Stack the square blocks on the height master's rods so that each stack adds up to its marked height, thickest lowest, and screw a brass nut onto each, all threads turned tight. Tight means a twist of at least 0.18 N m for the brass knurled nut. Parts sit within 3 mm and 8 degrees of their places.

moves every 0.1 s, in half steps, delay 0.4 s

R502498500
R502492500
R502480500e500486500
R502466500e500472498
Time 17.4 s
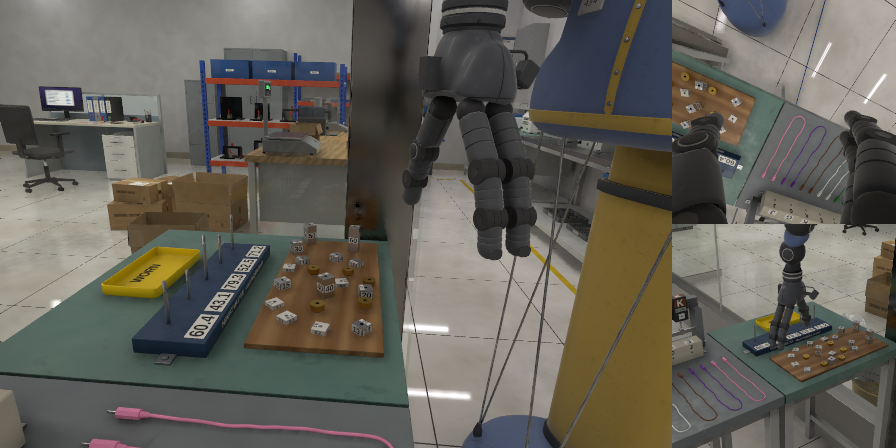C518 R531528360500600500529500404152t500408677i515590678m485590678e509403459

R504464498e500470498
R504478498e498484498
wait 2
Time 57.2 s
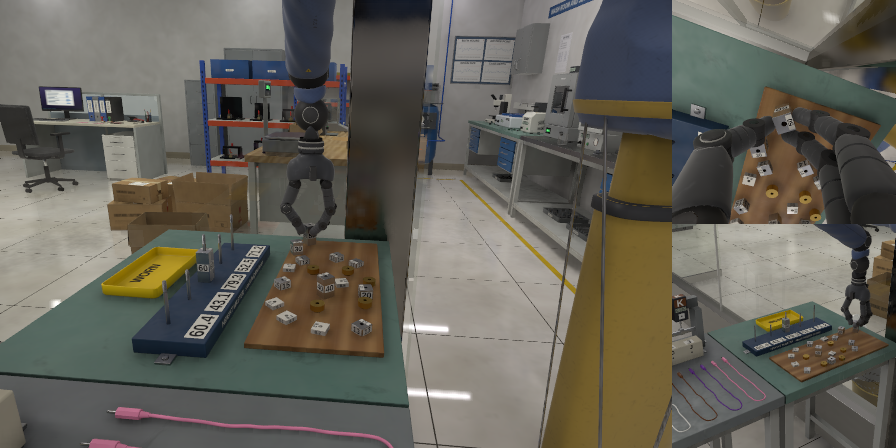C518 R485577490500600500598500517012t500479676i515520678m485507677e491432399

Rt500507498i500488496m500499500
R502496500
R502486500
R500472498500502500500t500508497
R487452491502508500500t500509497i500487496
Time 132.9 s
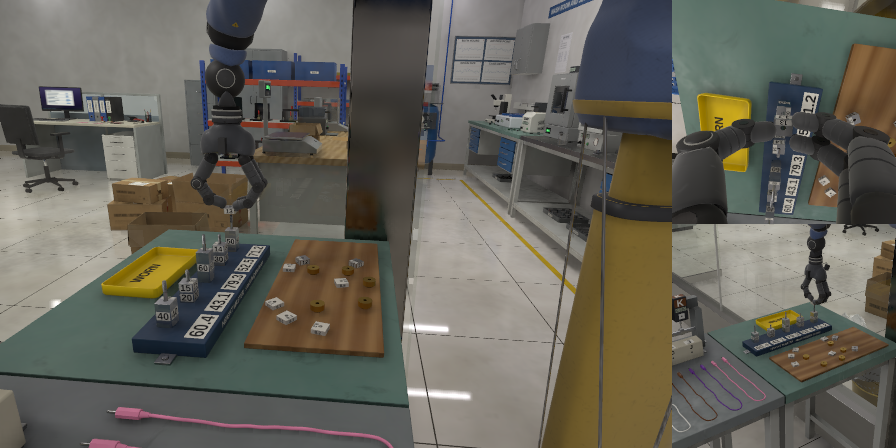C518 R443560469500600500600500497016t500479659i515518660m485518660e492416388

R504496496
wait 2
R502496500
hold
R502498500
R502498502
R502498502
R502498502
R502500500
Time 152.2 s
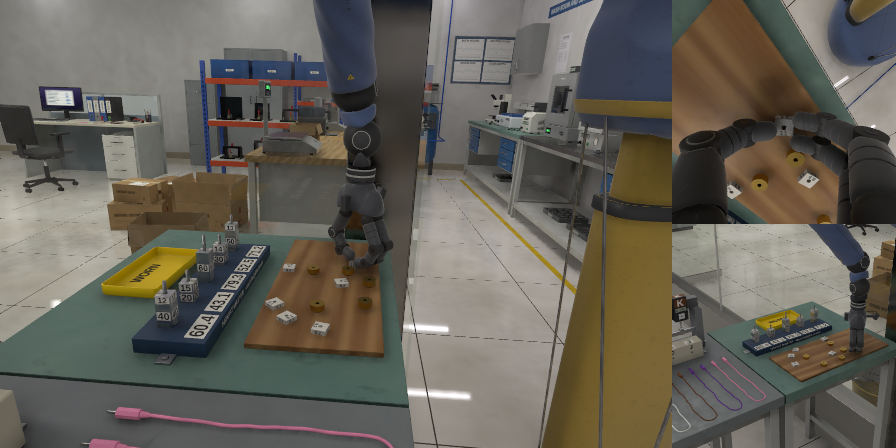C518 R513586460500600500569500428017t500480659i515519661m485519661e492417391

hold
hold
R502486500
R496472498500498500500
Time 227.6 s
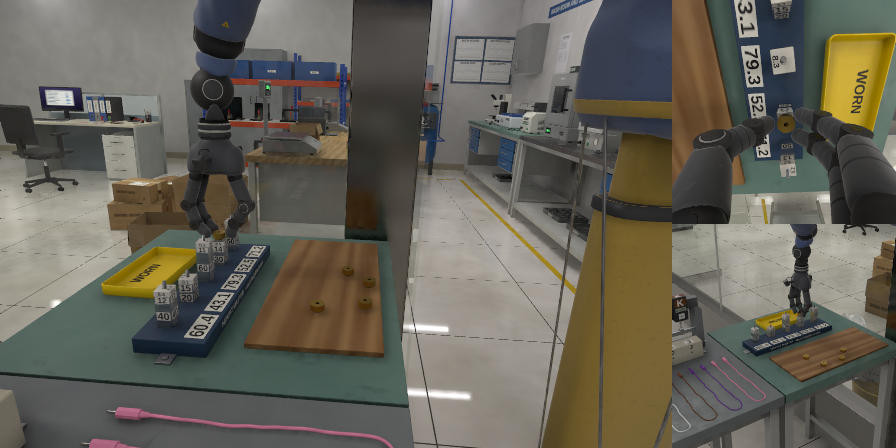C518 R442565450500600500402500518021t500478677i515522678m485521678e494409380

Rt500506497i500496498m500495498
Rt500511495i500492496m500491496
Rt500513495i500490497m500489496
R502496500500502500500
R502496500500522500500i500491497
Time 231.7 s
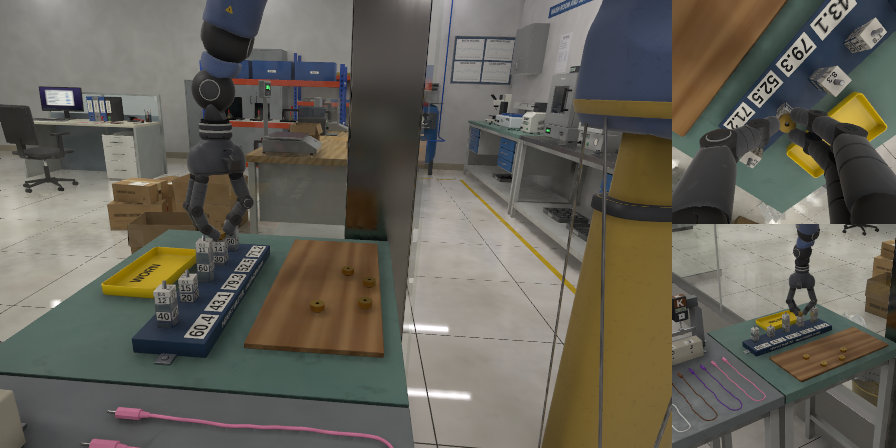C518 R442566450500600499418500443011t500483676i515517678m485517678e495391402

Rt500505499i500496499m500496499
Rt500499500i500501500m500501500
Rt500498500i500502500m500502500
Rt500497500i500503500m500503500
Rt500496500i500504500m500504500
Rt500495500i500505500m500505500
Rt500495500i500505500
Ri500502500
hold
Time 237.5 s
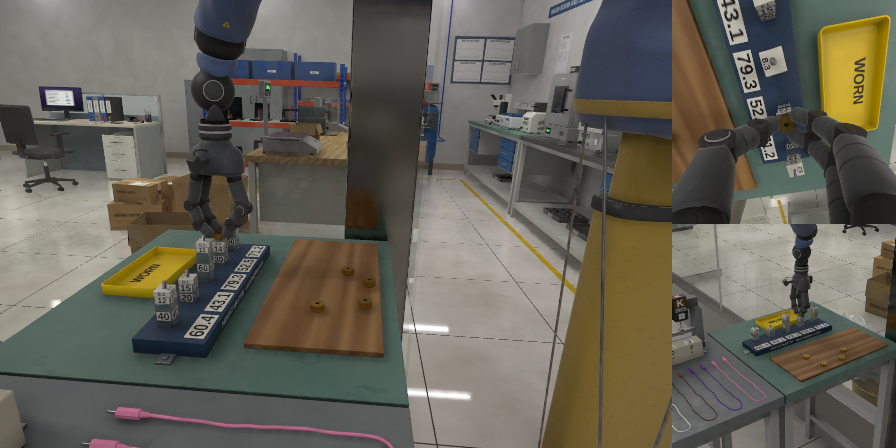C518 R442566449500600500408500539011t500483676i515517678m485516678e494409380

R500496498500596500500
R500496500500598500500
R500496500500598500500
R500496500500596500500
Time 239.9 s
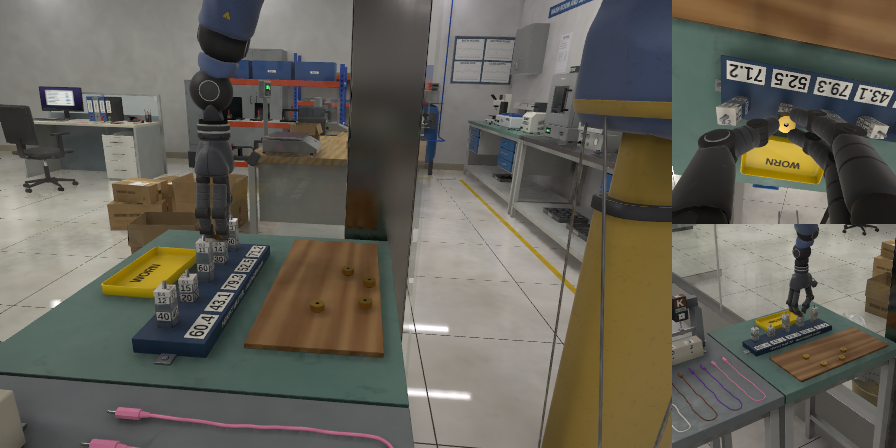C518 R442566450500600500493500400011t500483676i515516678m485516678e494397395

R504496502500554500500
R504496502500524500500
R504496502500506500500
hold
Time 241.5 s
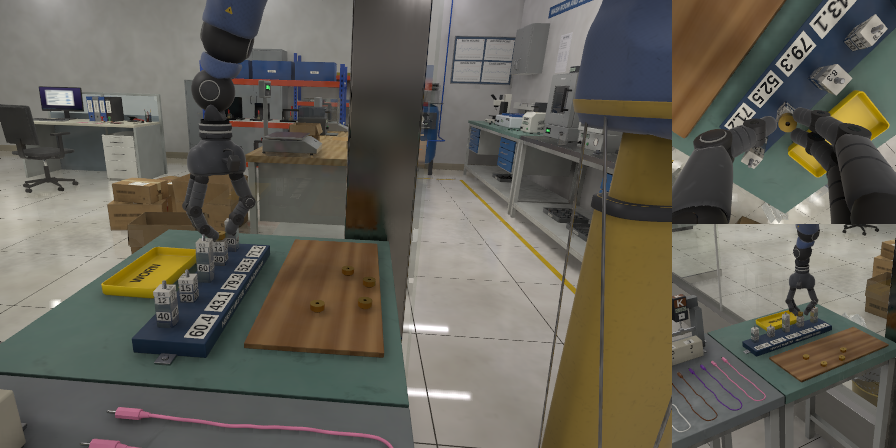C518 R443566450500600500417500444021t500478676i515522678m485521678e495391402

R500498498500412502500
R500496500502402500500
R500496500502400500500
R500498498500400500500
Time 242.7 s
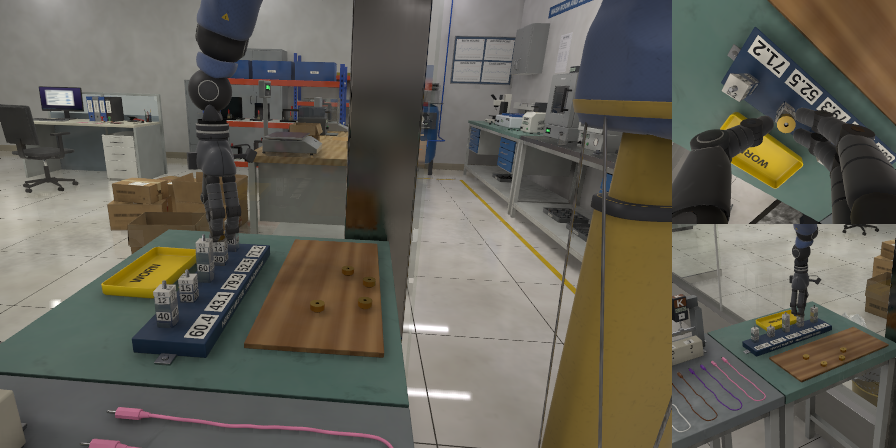C518 R441566450500600500559500419027t500475676i515524678m485524678e494399392

R502496496500404502500
R502496498500404502500
R504496498500404500500
R504496498500404500500
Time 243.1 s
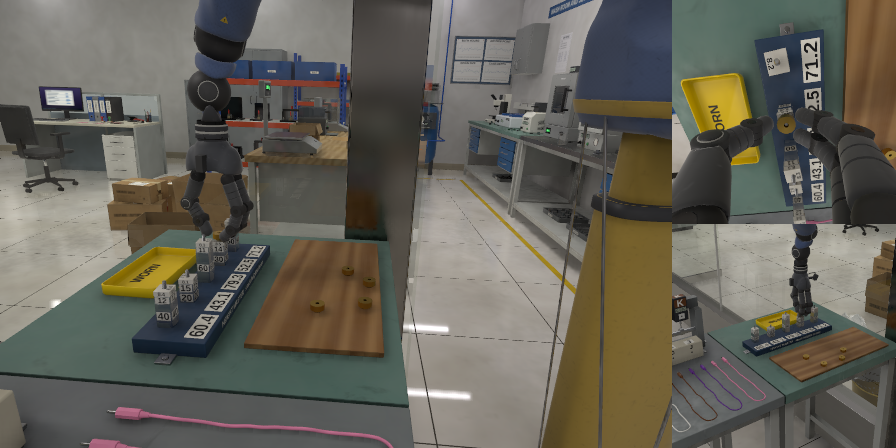C518 R441566449500600500600500490027t500475676i515524678m485524678e494402388

R504498500500404500500
R506498499500402500500
R506496499500402502500
R506496501500404502500
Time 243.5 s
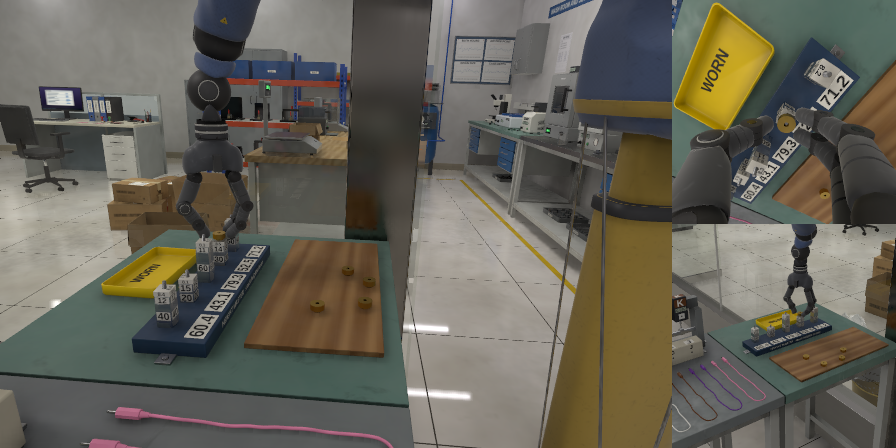C518 R441566449500600500581500558027t500475676i515524678m485524678e494404385

R504496502500404500500
R504498500500404500500
R506498501500404500500
R506498502500404500500
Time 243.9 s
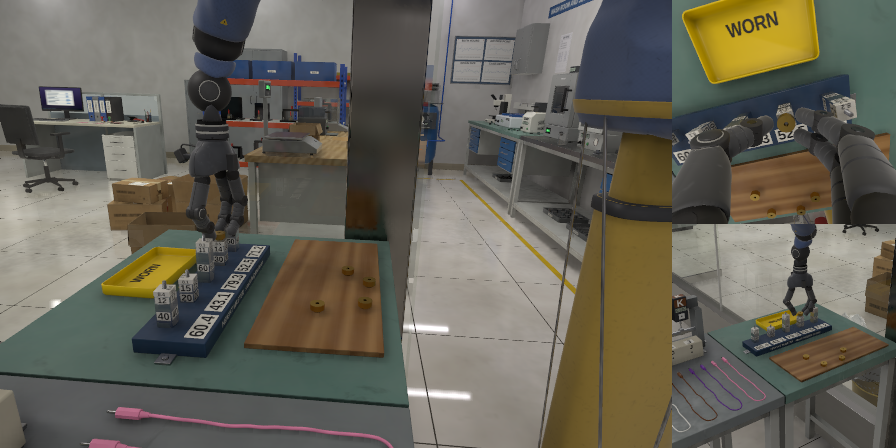C518 R442566449500600500530500595027t500475676i515524678m485524678e494405384

R504496502500404500500
R504498502500404500500
R504498502500408502500
R504498502500420502500
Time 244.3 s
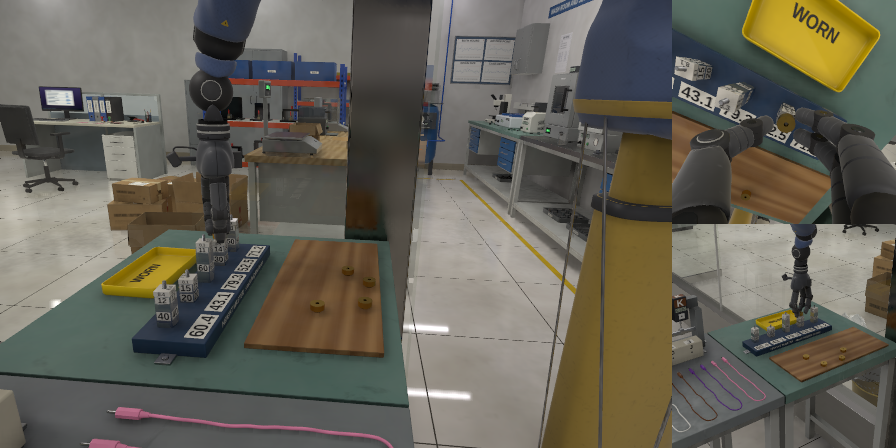C518 R442566449500600500460500592027t500475676i515524678m485524678e494407382

R504496502500442500500t500504500i500495500m500496500
R502496502500472500500
Rt500504500i500495500m500496500
Rt500504500i500495500m500496500
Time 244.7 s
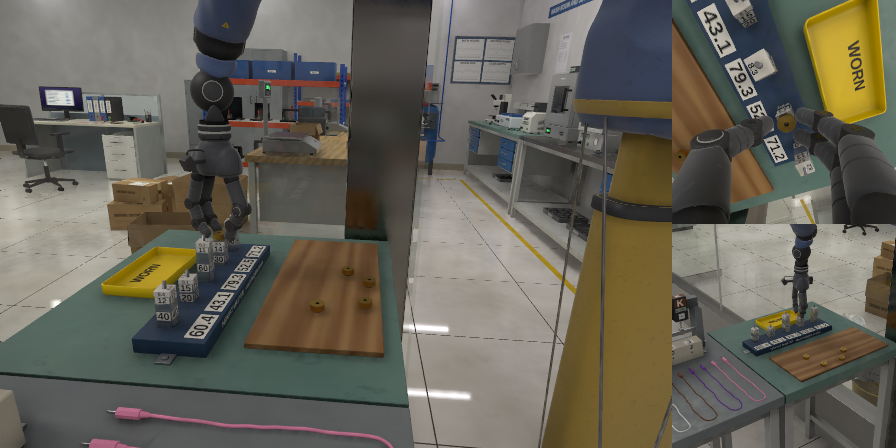C518 R442566449500600500410500543027t500475676i515524678m485524678e494409380

Rt500504500i500495500m500496500
Rt500504500i500500499m500496500
Rt500499500i500501499m500496500
Rt500501499i500497499m500499500
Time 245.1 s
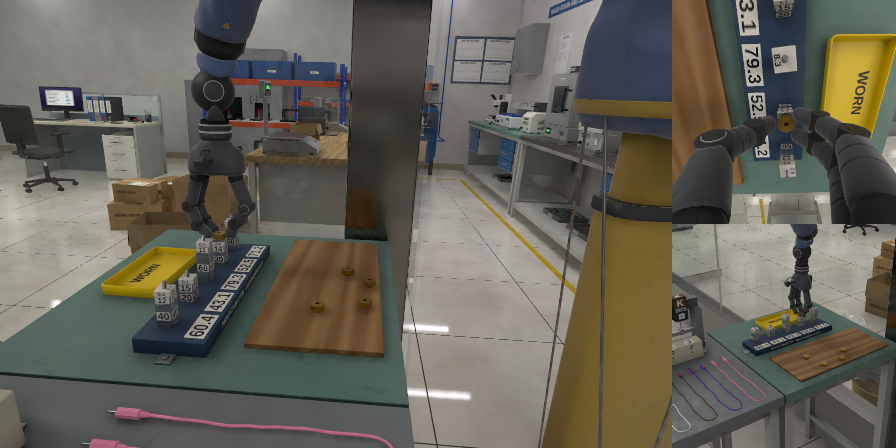C518 R442566450500600500402500518019t500478676i515520678m485521678e494410380

Rt500506498i500493499m500496499
Rt500510496i500490497m500494497
R504498500500512500500i500492498
R504498498500538500500t500509497m500494498
R502496498500564500500
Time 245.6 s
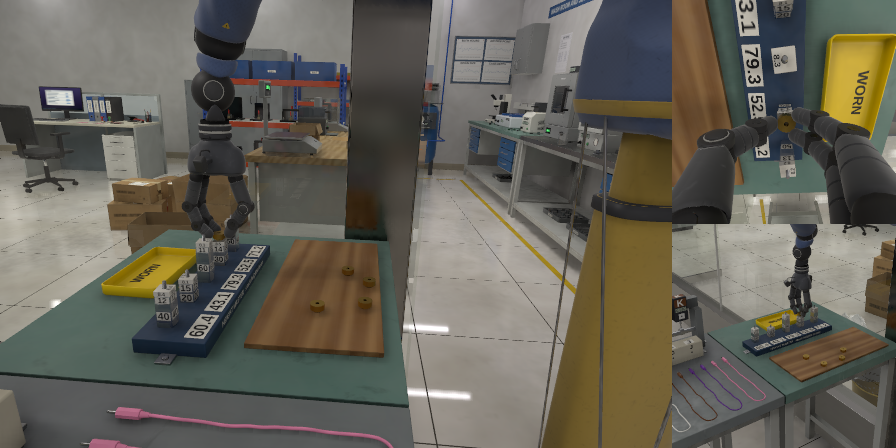C518 R442566450500600500402500518015t500480676i515519678m485517678e494410380

R502496498500584500500i500491497m500493498
R500498498500594500500t500510496i500490496m500492497
R500498498500596500500t500511495i500489496m500491496
R500496500500596500500t500512495
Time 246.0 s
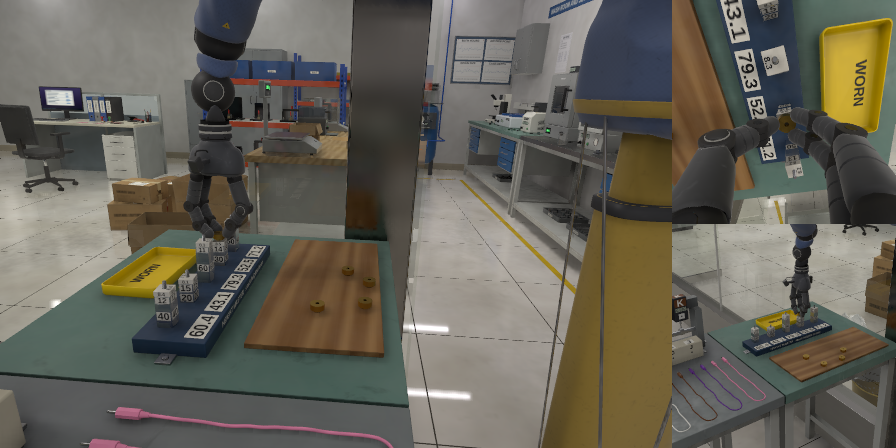C518 R443566449500600500407500536012t500483676i515518678m485517678e494409380

R500498500500598500500
R500498500500598500500
R500496500498596500500
R500498500498596500500
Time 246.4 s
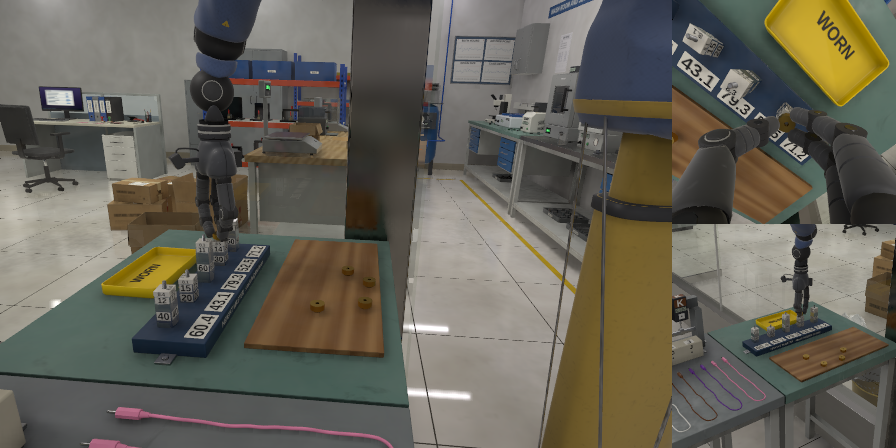C518 R442566449500600500460500592011t500483676i515517678m485516677e494407382

R500498502500596500500
R500496502500596500500
R500498502500596500500
R500498502500598500500
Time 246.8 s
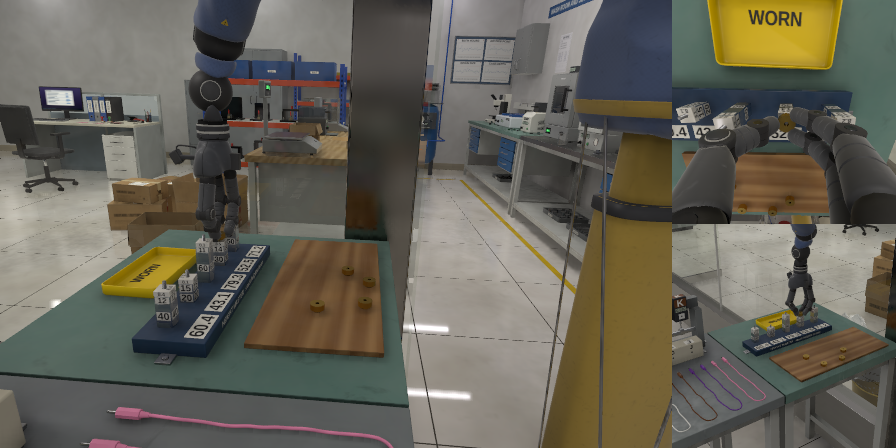C518 R442566449500600499522501598011t500483676i515517678m485516677e494406383

R502498502500598500500
R502498502500596500500
R502498504500596498500
R502498504500598498500
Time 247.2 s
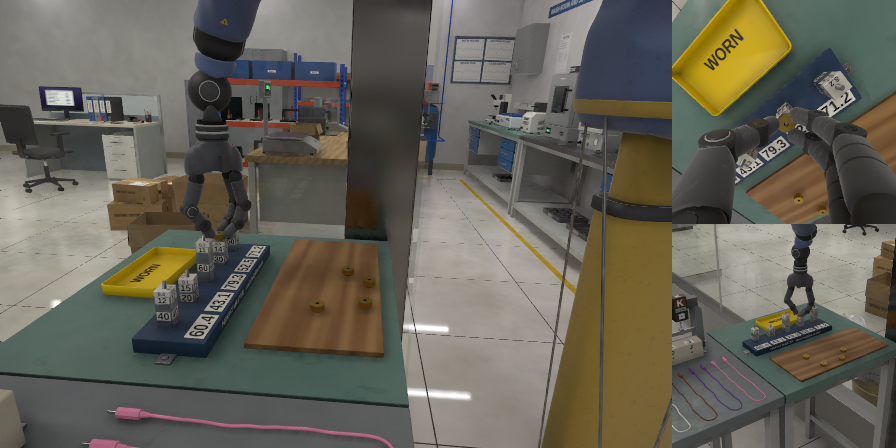C518 R441566449500600500581500559011t500483676i515517678m485516677e494404385

R504498504500600500500
R504498504500600500500
R504498502500600500500
R506498502500600500500
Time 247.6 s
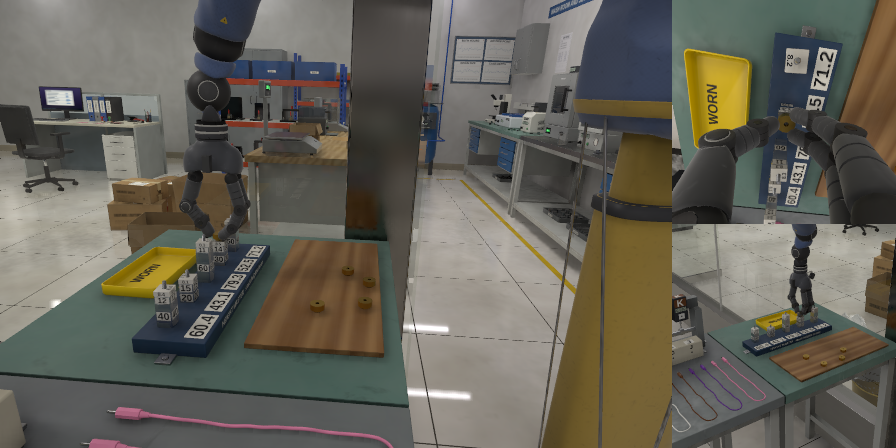C518 R441566449500600500599500490011t500483676i515517678m485516677e494403387

R506498502500602500500
R506496502500602500500
R506496502500602500500
R506496502498602500500
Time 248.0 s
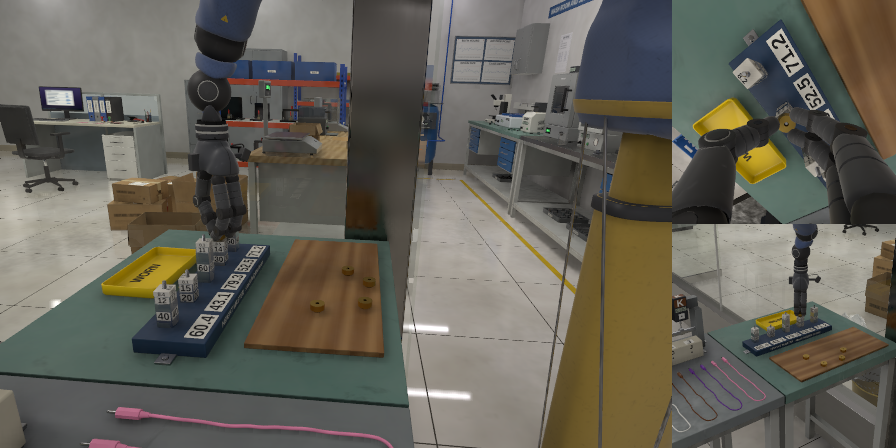C518 R441566450500600500559500419011t500483676i515517678m485516677e494400391

R506496501498600500500
R506496501500600500500
R506496501500596500500
R506496501500584500500
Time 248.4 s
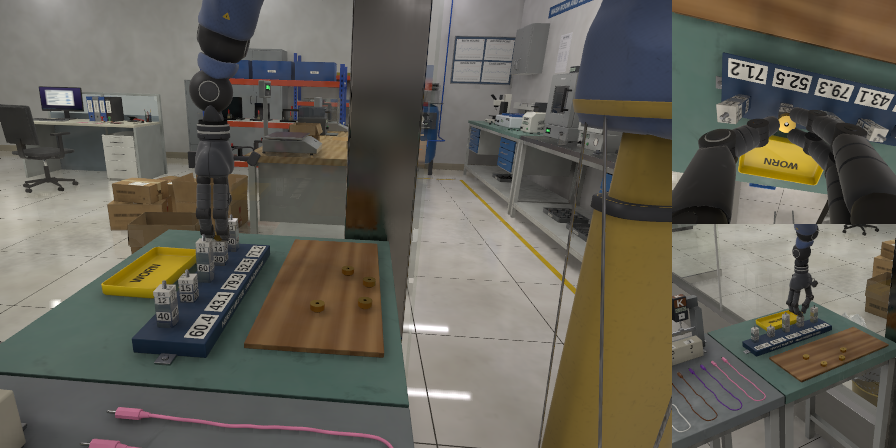C518 R442566450500600500496500400011t500483676i515517678m485516677e494397394

R504496500500560500500
R504496502500530500500
hold
hold
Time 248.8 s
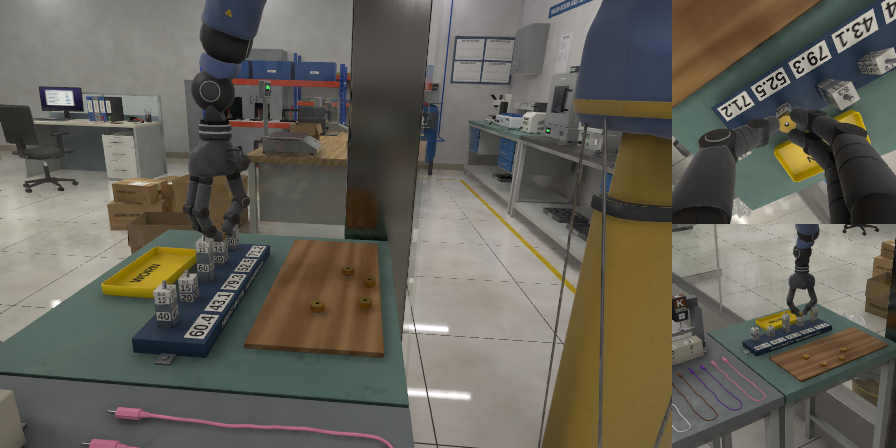C518 R442566450500600500431499428011t500483676i515517678m485516677e495393399

Rt500509496i500490496m500492497
Rt500504499i500496499m500497499
Rt500499500i500501500m500501500
Rt500498500i500502500m500502500
Rt500497500i500502500m500503500
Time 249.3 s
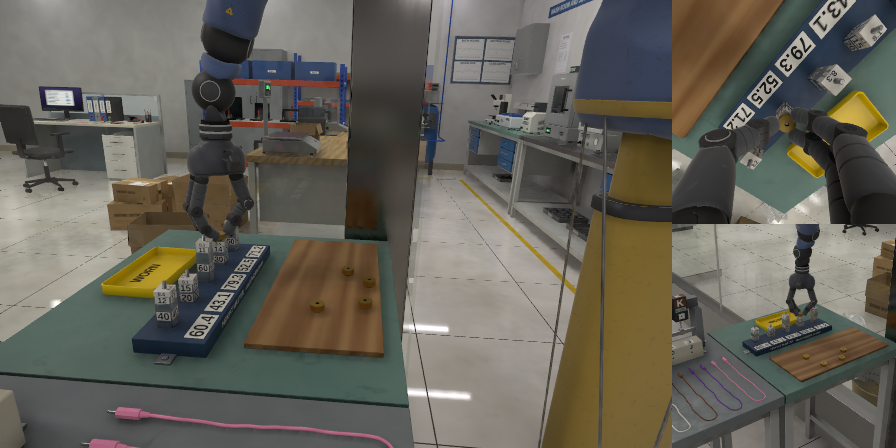C518 R442566450500600499418499443013t500483676i515519678m485518677e495392402

Rt500496500i500503500m500503500
Rt500495500i500505499m500505500
Rt500495500
Ri500503499m500502500
Ri500501500
Rt500499501i500500501
R500498498500478500500i500499501
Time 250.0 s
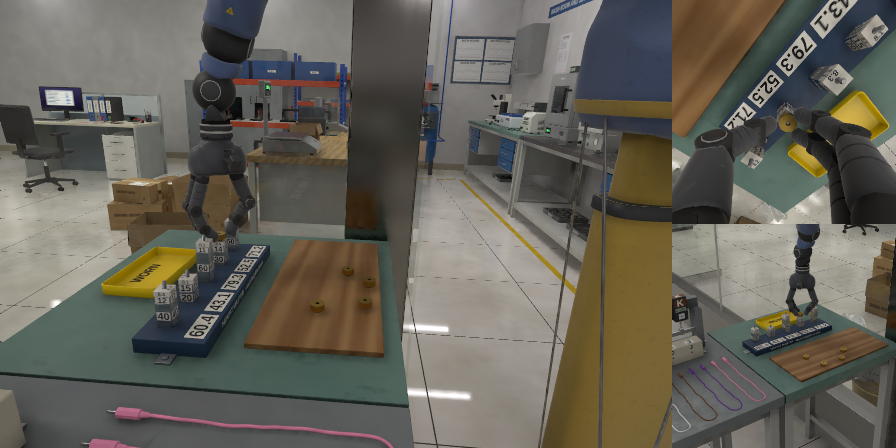C518 R443566450500600500418500443021t500478676i515522678m485522678e495392402

R500498500500450500500i500499500
R500498500500426500500
R498496500502408500500
R498496498502400500500
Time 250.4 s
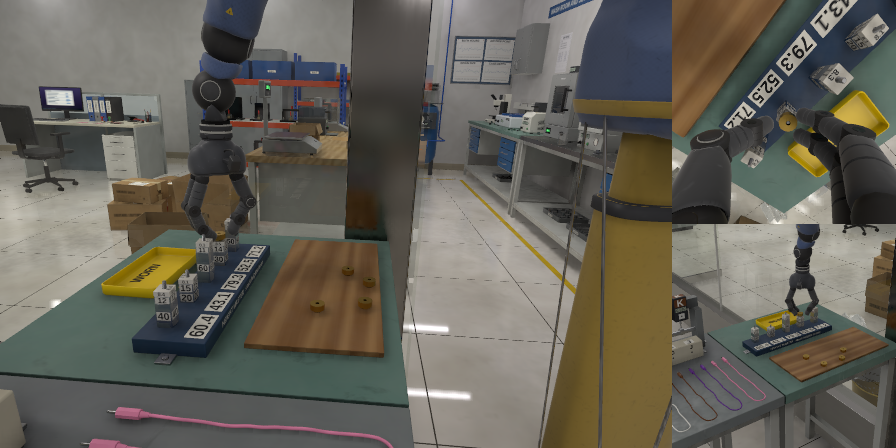C518 R442566450500600500419500442027t500475676i515525678m485524678e495392402

R500498498500400500500
R500498498500400502500
R500496498500398502500
R500496498500400500500
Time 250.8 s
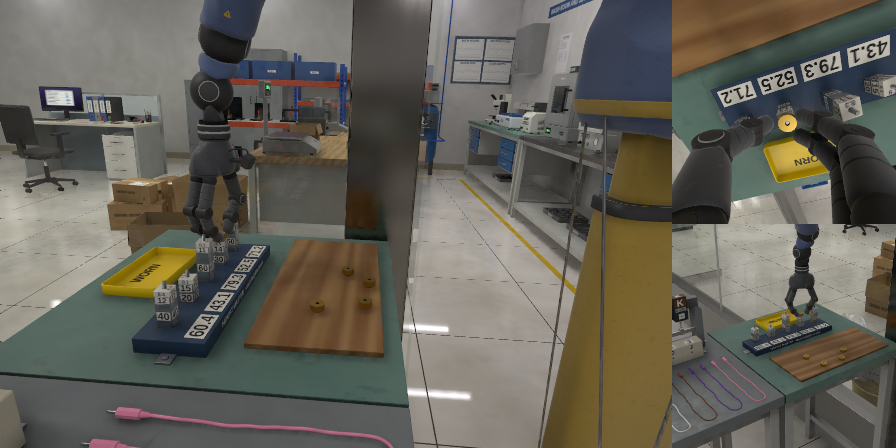C518 R442566450500600500465500406027t500475677i515524678m485524678e494395398

R500498496500400500500
R500498498500400500500
R502498498500400500500
R502498496500398502500
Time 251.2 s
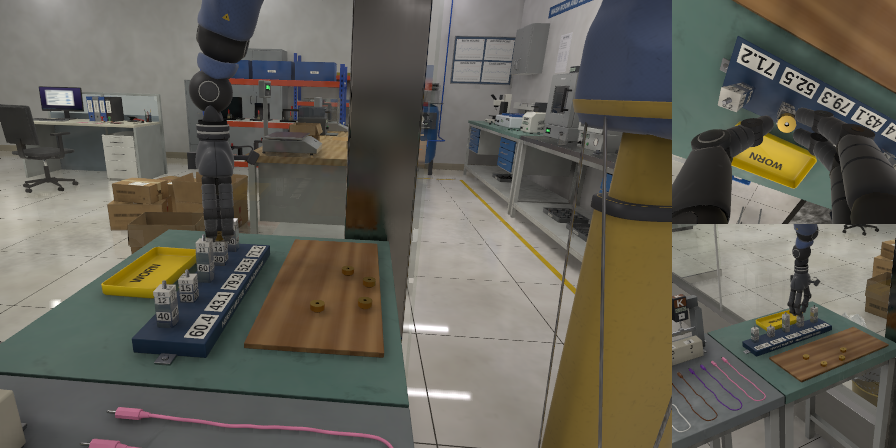C518 R441566450500600500539500408027t500475677i515524678m485524678e494398393

R502496496500400502500
R504496496500402500500
R504496498500404500500
R504496498500404502500
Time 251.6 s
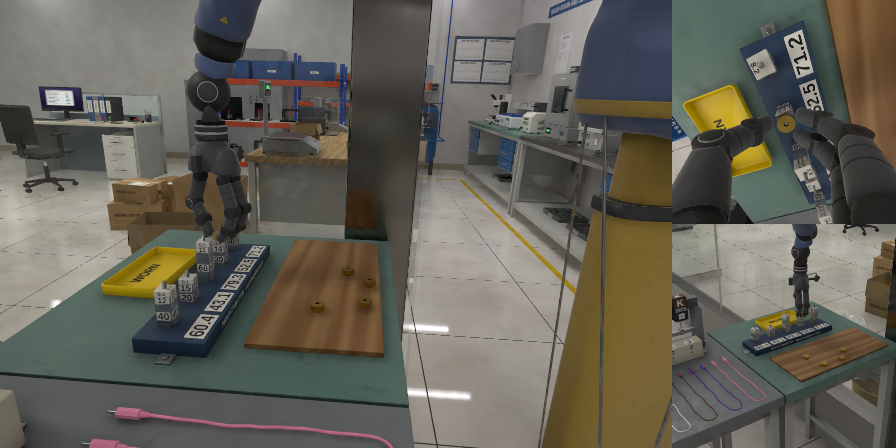C518 R441566450500600500591500460027t500475677i515524678m485524678e494401390

R504496498500404502500
R506498499500404500500
R504498498500404500500
R504496500500404500500
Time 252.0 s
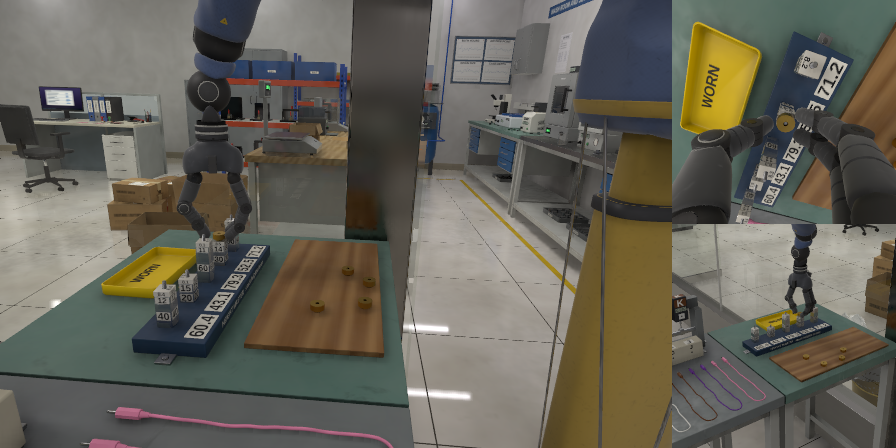C518 R441566449500600500595500531027t500475677i515524678m485524678e494403387

R506496501500404500500
R506498502500404502500
R506498502500402502500
R506498502500402500500
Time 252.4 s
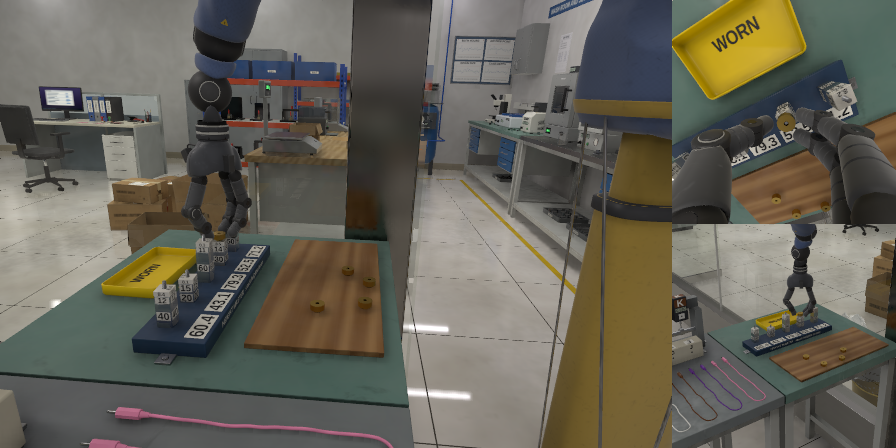C518 R442566449500600500550500586027t500475677i515524678m485524678e494405384

R504496502500404500500
R504496502500404500500
R504496502500404500500
R504498502500404502500
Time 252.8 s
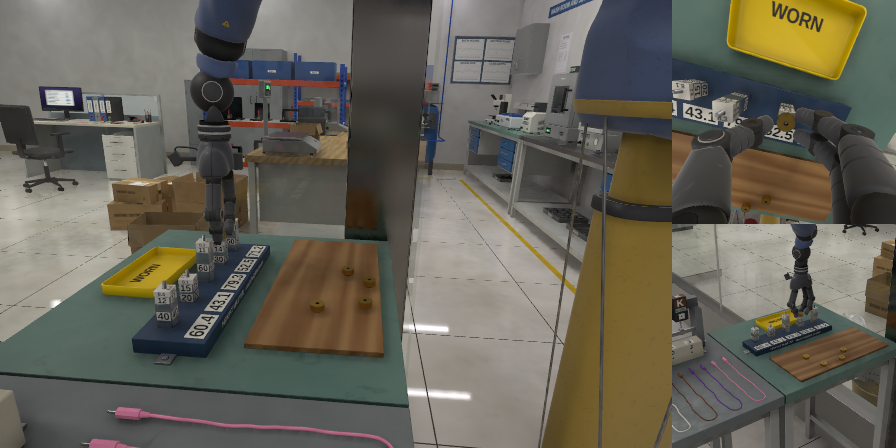C518 R442566449500600500480500598027t500475677i515524678m485524678e494407382

R504498504500412502500
R502498502500426500500t500502499i500499500
R502498500500452500500t500506499i500495500m500496500
R502496500500480500500t500505500
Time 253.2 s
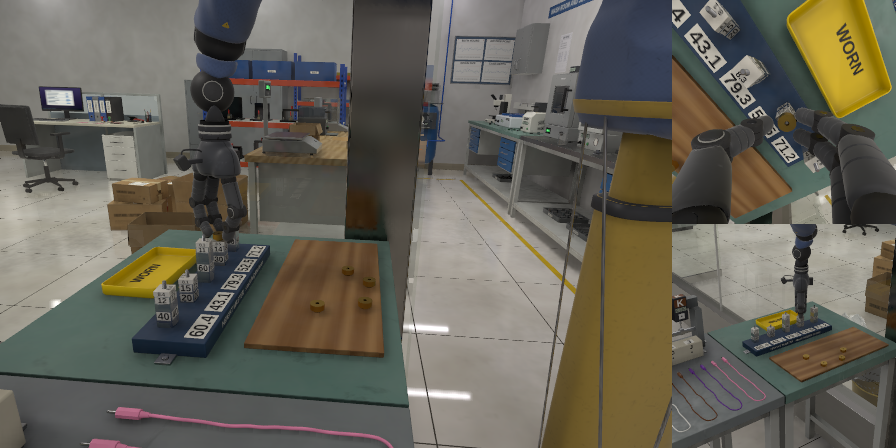C518 R443566449500600500420500560027t500475677i515524678m485524678e494409381

Rt500504500i500495500m500496500
Rt500504500i500501500m500496500
Rt500505500i500501500m500496500
Rm500496500
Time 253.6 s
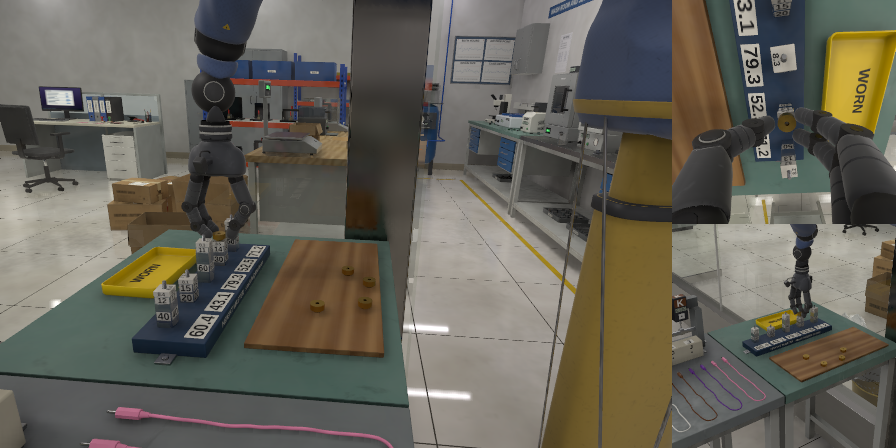C518 R443566450500600500402500519022t500478676i515522678m485522678e494410380

Rt500501500i500498500m500499500
Rt500510495i500491497m500493497
Rt500519491i500484494m500486494
Rt500524488i500481492m500482492
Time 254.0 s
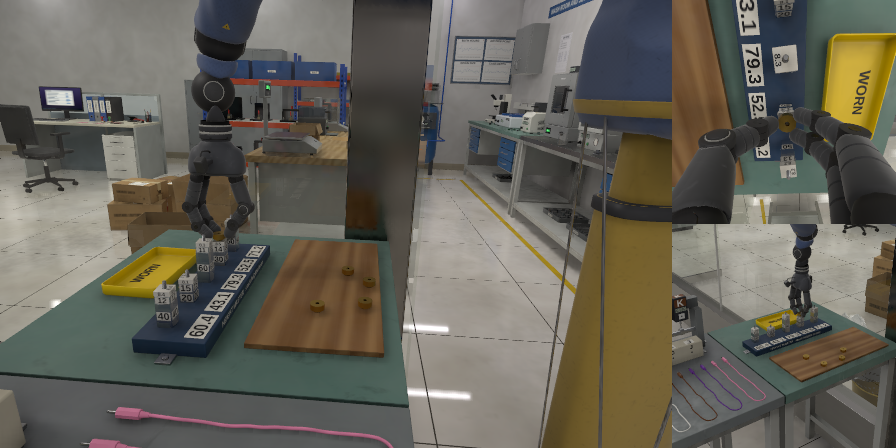C518 R443566450500600500402500518015t500482677i515521678m485518678e494410380

R502496500500520500500t500522489i500483493m500483493
R502496500500546500500t500516493i500487496m500487496
R502496500500570500500t500515494i500488496m500488496
R500496500500588500500t500517493i500487496m500486495
R500498498500594500500t500520490i500484494m500484493
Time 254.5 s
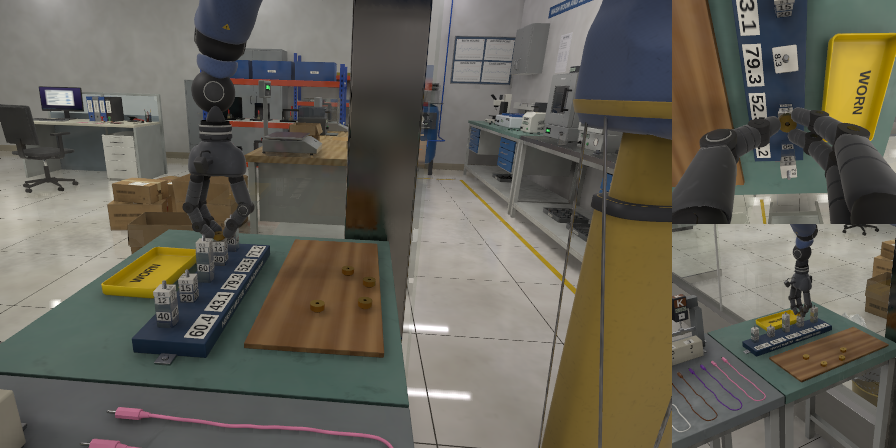C518 R443566450500600499402500518011t500484676i515518677m485516677e494410380

R502498500500596500500t500523489i500483494m500483493
R502496500500596500500
R500498500500596500500i500483493
R500498500500596500500t500522489
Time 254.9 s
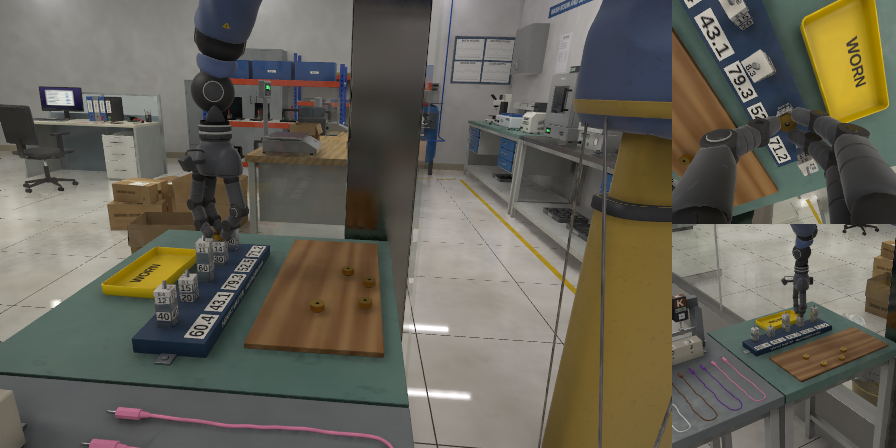C518 R443566449500600499421501562011t500484676i515518678m485516677e494409381

R500498500500596500500
R502498502500596500500
R502498502500596500500
R502498502500596498500
